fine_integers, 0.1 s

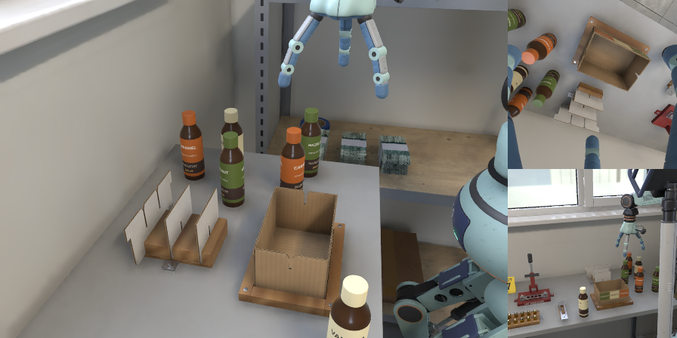R 332 219 1178, 0 0 -100, 0 100 0, 142, tips 0 -82 147, 71 41 147, -71 41 147. Base. Camera 254 844 1399, 27 -80 -54, -95 -32 -1
33218,21892,117849,4,31406,26,14210,0,-8181,14668,7070,4075,14675,-7070,4074,14675,0,0,0

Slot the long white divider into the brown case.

33300,22054,117782,1,31415,0,14210,0,-8180,14669,7070,4075,14675,-7070,4074,14675,436,1574,173
